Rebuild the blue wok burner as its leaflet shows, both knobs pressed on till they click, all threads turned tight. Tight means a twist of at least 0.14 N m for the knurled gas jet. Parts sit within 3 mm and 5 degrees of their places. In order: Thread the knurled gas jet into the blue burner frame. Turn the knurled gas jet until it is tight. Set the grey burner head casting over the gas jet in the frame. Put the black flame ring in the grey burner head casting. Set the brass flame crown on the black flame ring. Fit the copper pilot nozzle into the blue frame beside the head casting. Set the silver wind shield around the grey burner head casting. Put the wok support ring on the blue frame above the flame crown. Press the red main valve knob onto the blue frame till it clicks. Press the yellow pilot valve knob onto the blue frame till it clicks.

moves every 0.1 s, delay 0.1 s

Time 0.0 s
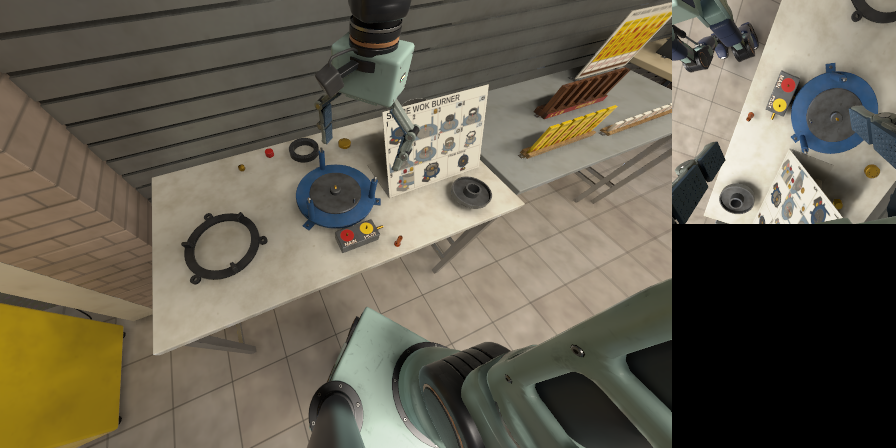C559 R511579337500600501413500550138e537498254

hold
B501501503
B503504510
B505508521
B508512532
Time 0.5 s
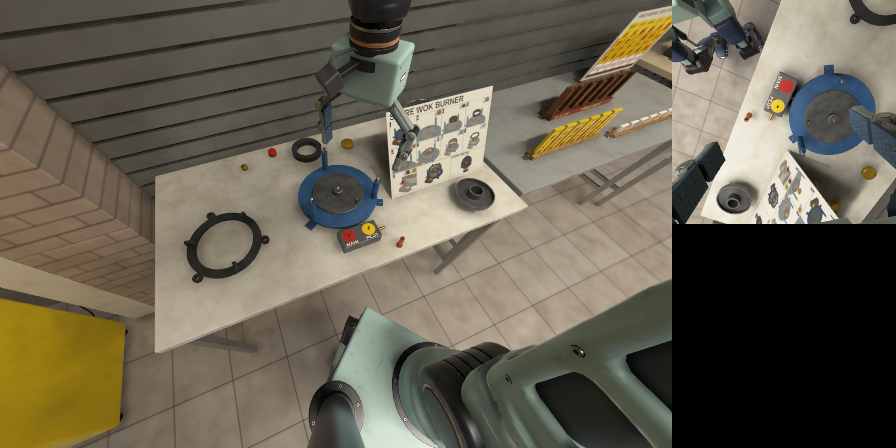C559 R511579337500600501413499550138e537498254

B510515541
B512519550
B514522557
B516525565
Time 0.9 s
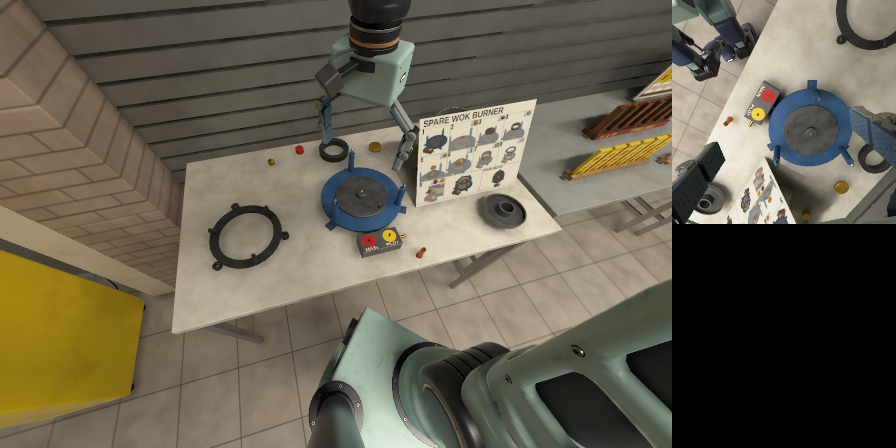C559 R511579337500600501413499550138e537498253

B517527570
B518529575
B518529576
B518530580
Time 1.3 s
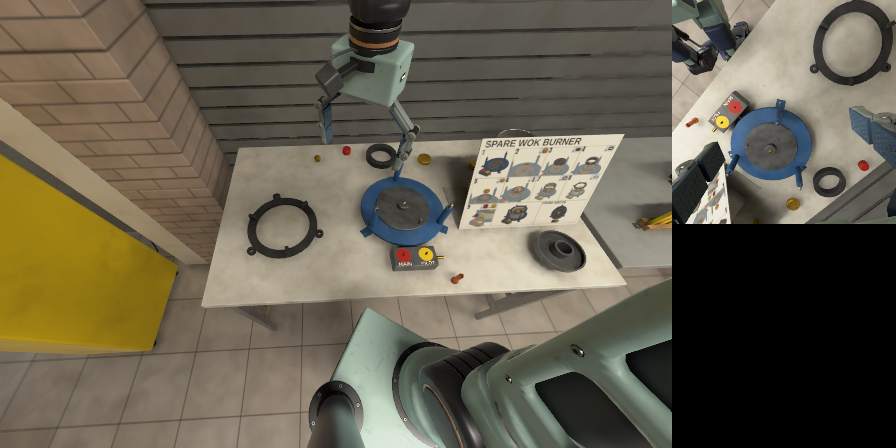C559 R511579337500600501413500550138e538498252

B518530580
B518530578
B517529575
B517527571
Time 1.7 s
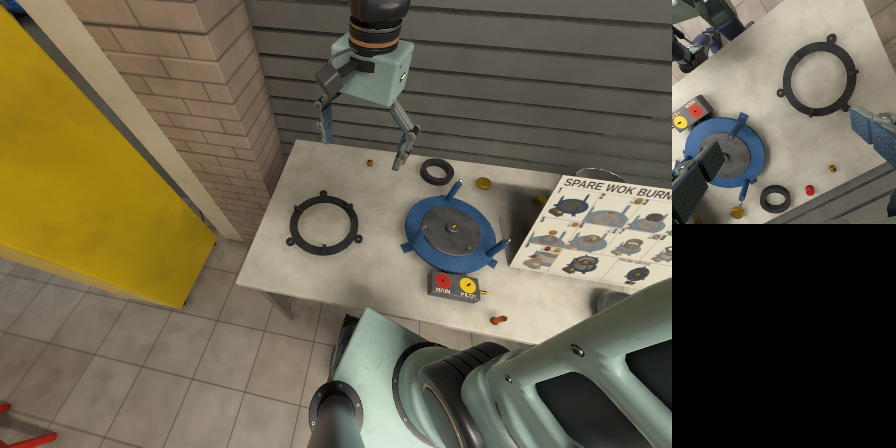C559 R511579337500600501413500550138e538498252

B515524564
B514522557
B512519550
B510515541
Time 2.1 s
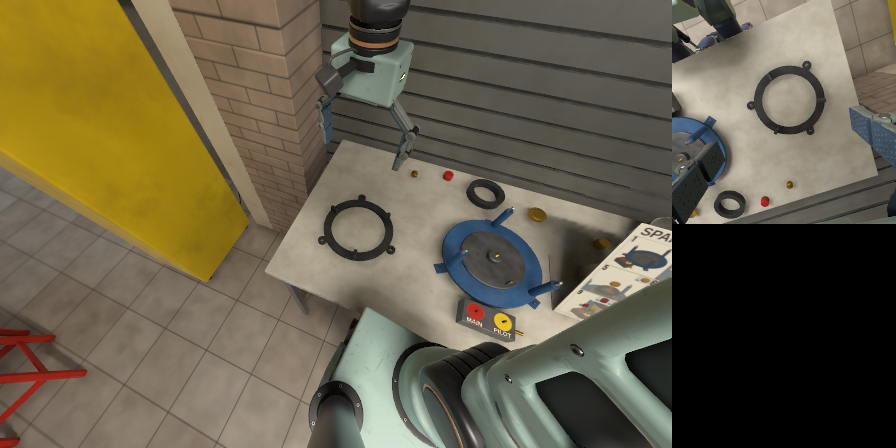C559 R511579337500600501413500550138e537498253

B508511531
B506508522
B503504511
hold
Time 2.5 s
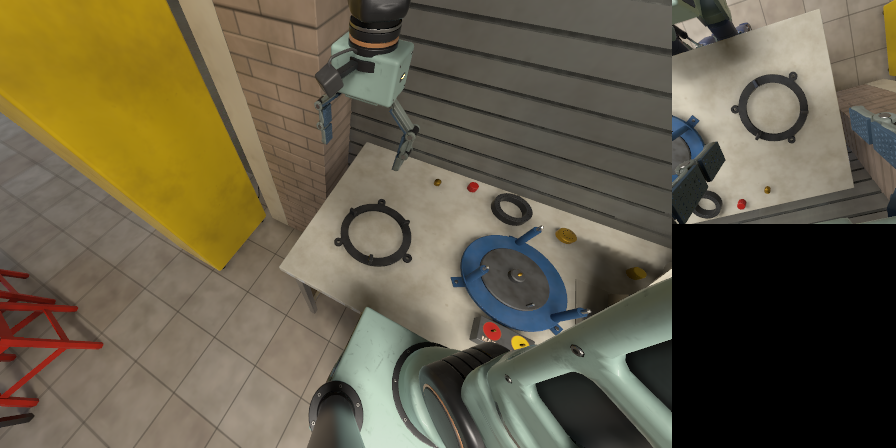C559 R511579337500600501413500550138e537498254

hold
hold
hold
R509507507500496500460
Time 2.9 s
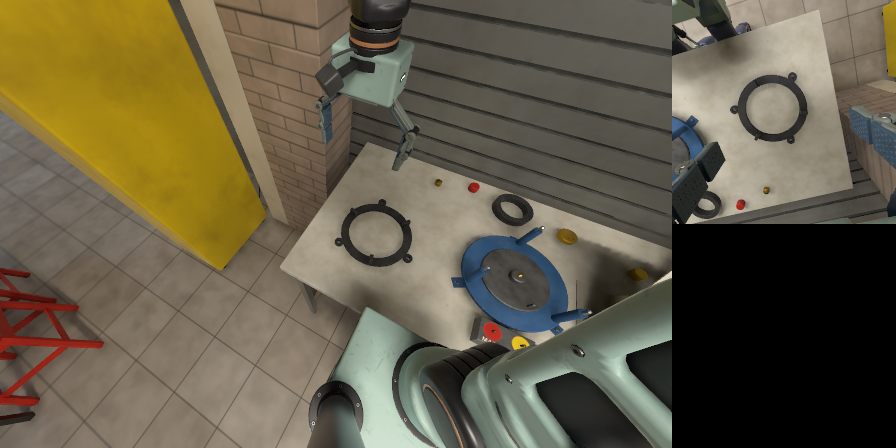C559 R511579337500600501413500550138e537498254

R520515514500491500460
R529522521500487500460
R534526525500484500460
R536527526500482500460
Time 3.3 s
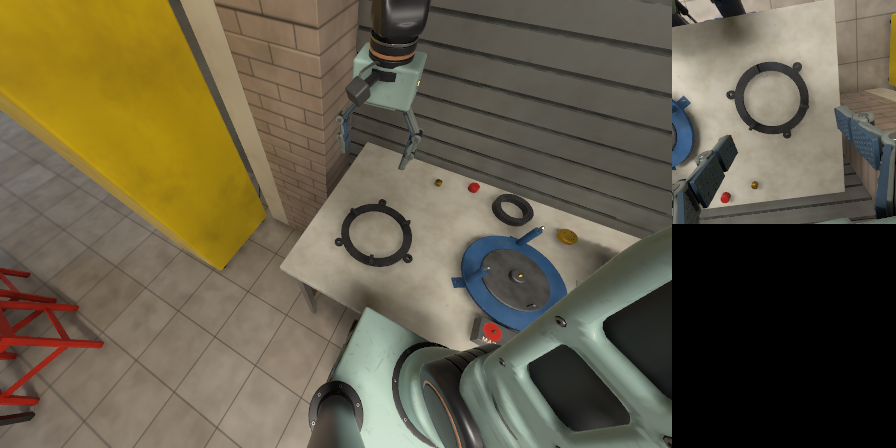C559 R521586344500600500407500536108e537498258

R535526526500481500460
R534525524501481500464
R532524523501482500500
R531524522500482500500
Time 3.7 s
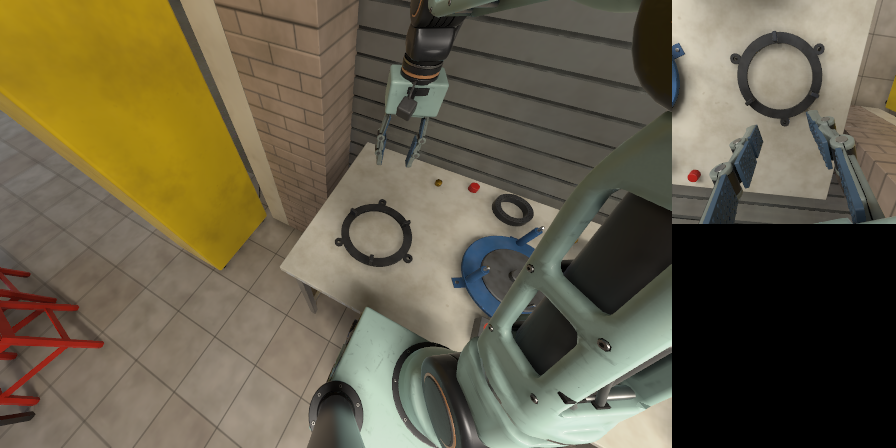C559 R536597355499600500400499508050e538502270

R531524523501481500500
R530523523501481500500
R529522522501481499500
R529523521501482499500
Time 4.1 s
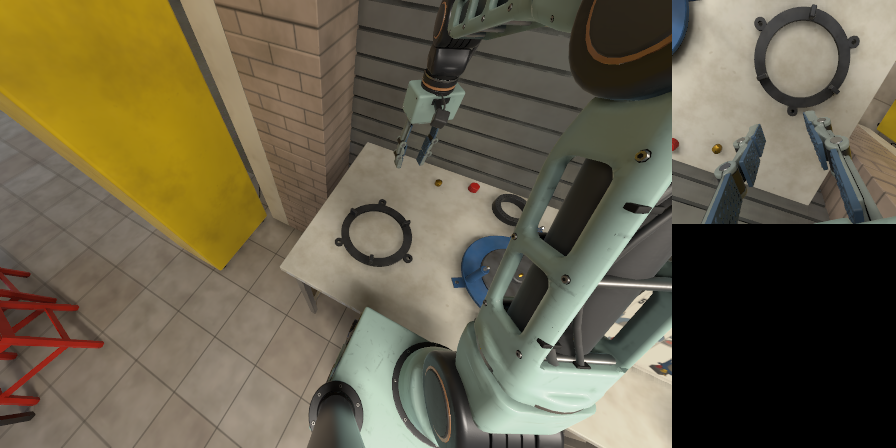C559 R549608365499600500402499480050e543507282

R530522521501482500500
R530522521500481500500
R529522521500481500500
R529523522501482500500
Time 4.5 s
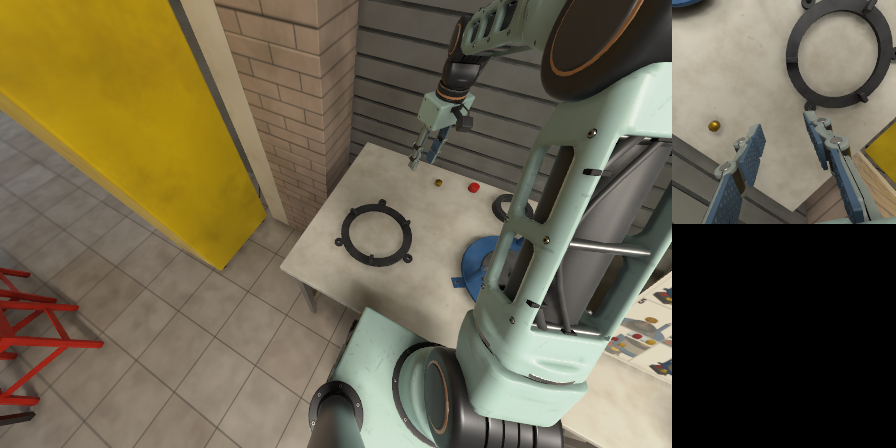C559 R563618374500600499412499453050e549515293

R530523522501482500500
R530523522501482500500
R530523523501482500500
R531524523501481499500
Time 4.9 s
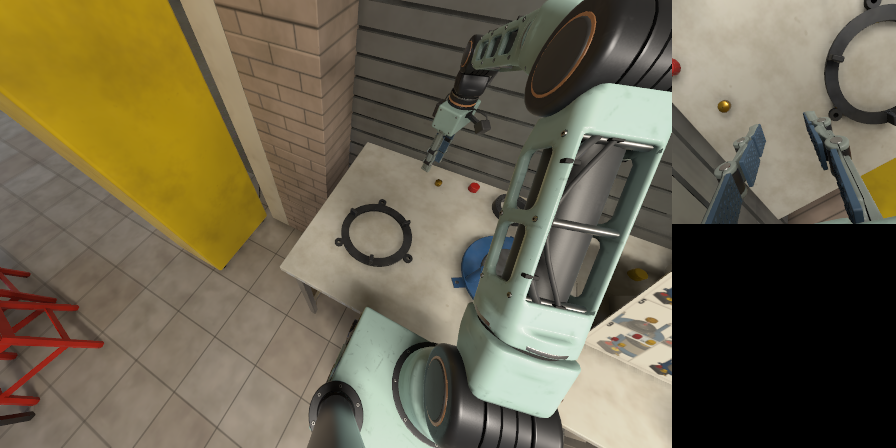C559 R576628384499600499428499430050e558526303

R531526523501481499500
R530528523501482500500
R531531522501482500500
R530535522501482500500
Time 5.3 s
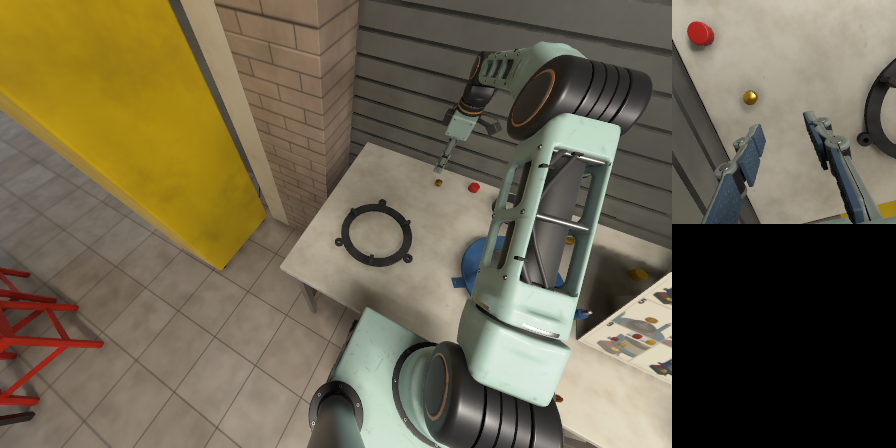C559 R589639394500600499451499413050e567541313

R527538520501483500500
R518535514501486500500
R510529508501489499500
R504515504
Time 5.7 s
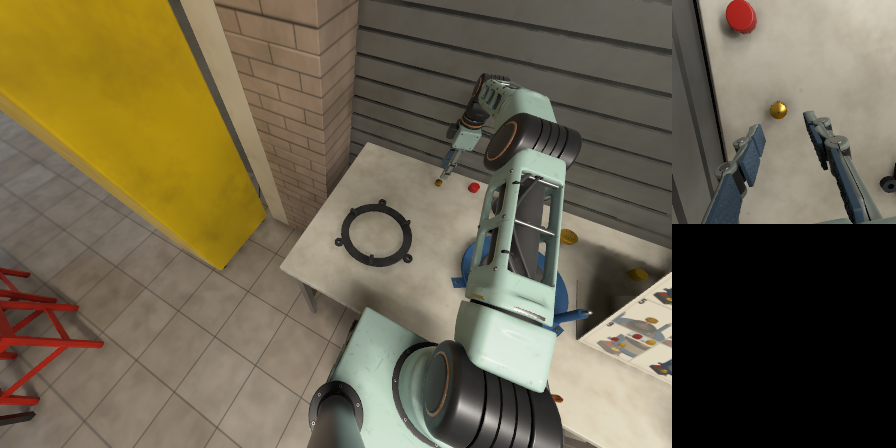C559 R600655401499600499473499404050e574564320

hold
R500500500501500500500
hold
hold
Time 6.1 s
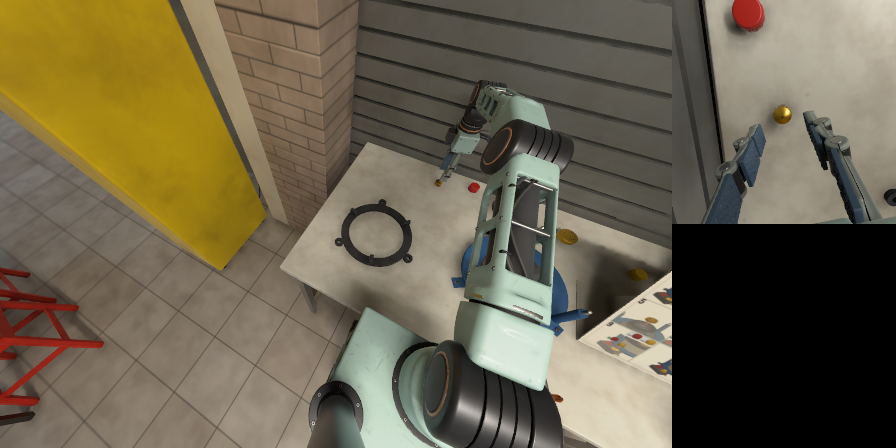C559 R600658402500600500476500403050e574567321

R500510502
R501521502
R501525501
R500521500
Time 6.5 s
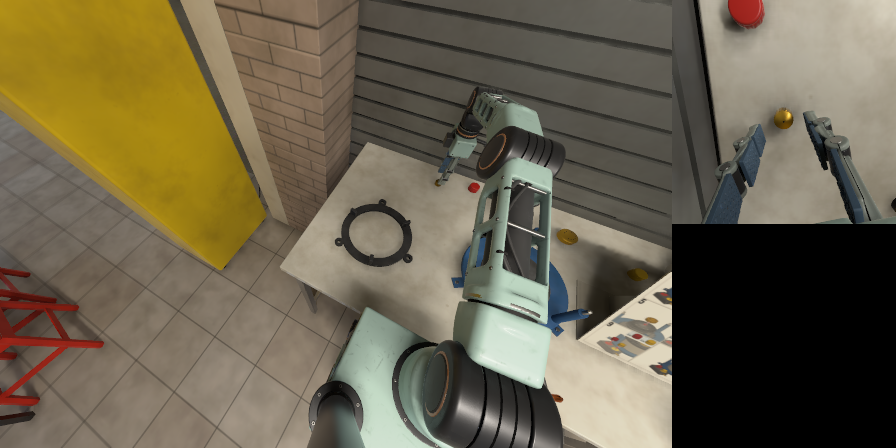C559 R601663402500600500476500403050e575570321

R500516500
R500511500
R500506500
R500502500
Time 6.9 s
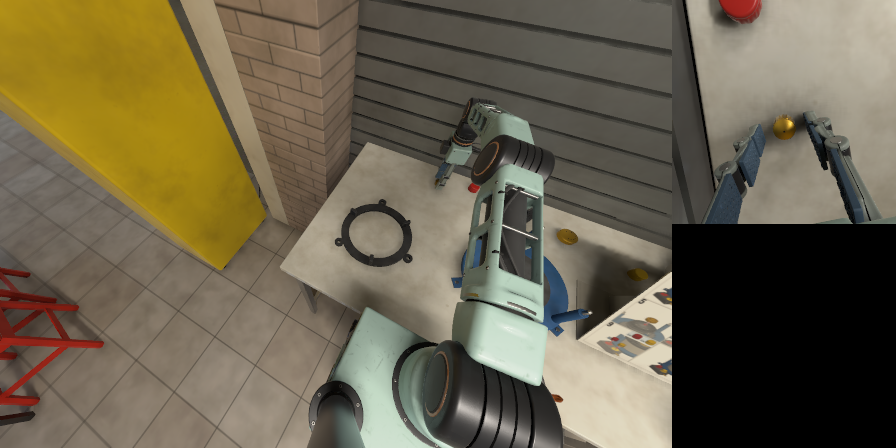C559 R600670402500600500476500403050e575575322

hold
hold
R500500500500500500460
R500500500500500500460
R500500500500500500460
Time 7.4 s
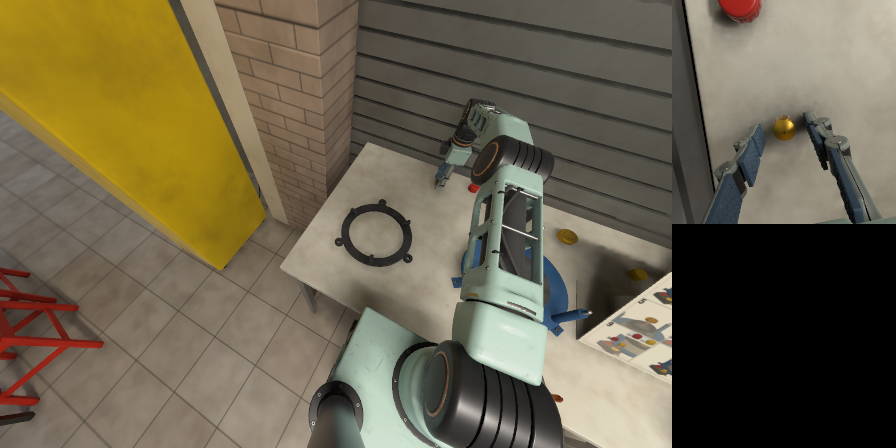C559 R601670402500600500476500403049e575575322

R500500500500500500460
hold
hold
hold
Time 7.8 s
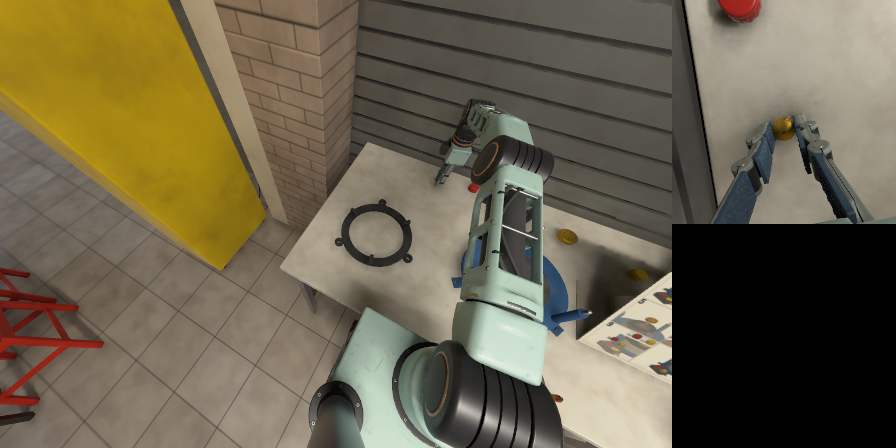C559 R601670402500600500476500403025e575575322

hold
R500498500
R501488497500499500500
R503477492500497500500
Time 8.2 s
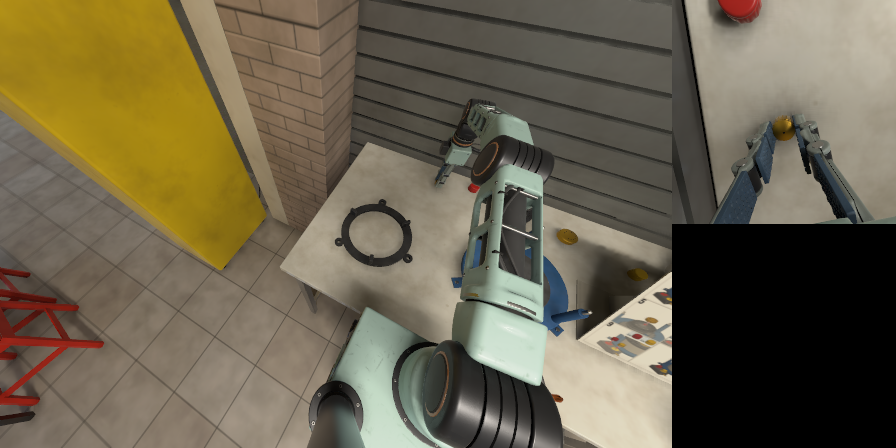C559 R601670402500600500476500403025e575575322

R508473478500495500500
R512476463500493500500
R514479454500491500500e510443473
R514484452499490500500
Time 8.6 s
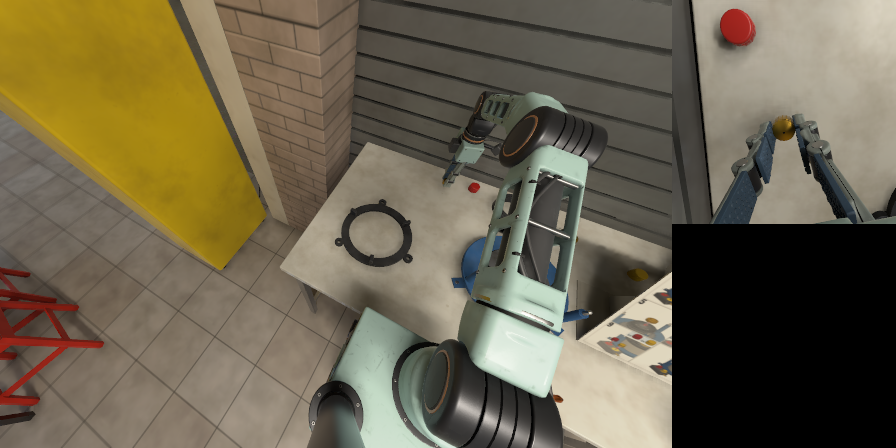C559 R604660393501600501483501401025e578556315

R515488450499489500500
R516488450499489501500
R516488451499489501500
R515489452499489501500
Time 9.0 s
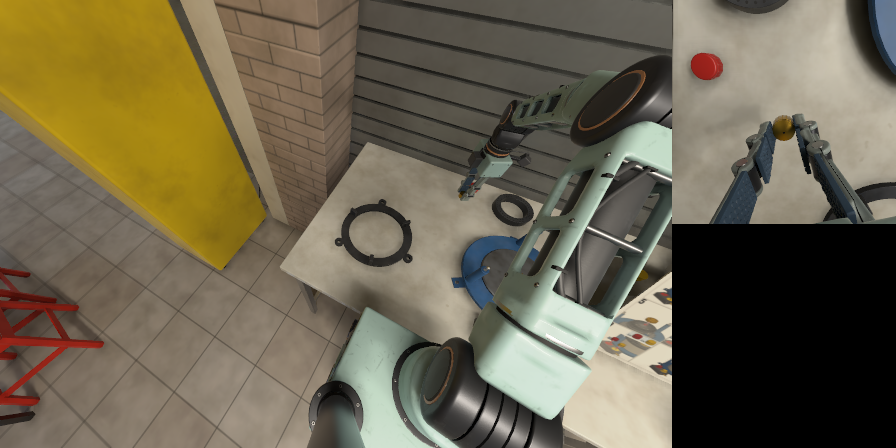C559 R610654371501600501499501400025e582537302

R515489451499488500500
R516489451499488500500
R515489452499488501500
R516489452499489501500
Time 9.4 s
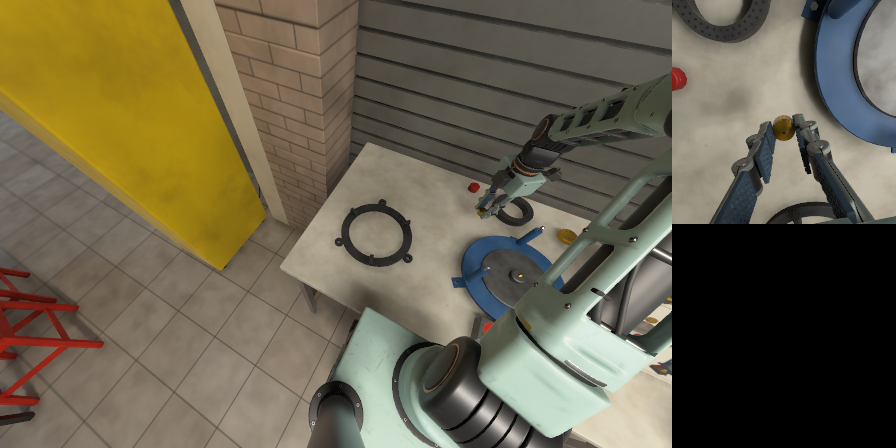C559 R617649350501600501517501401025e586525288

R516488451499489500500
R515489452500489500500
R515491452500489500500
R516493451499490500500
